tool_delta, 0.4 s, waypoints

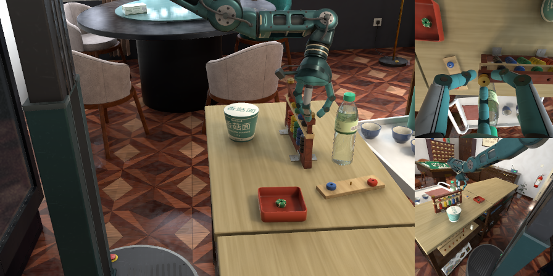R 268 517 1139, 0 100 0, 44 0 90, 33, tips 0 -25 152, 21 12 152, -22 12 152. Base. Camera 1492, -2 46 89, 100 4 0

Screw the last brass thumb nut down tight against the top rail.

R501499499500500500501t500500500i500500500m501500500 B500500500
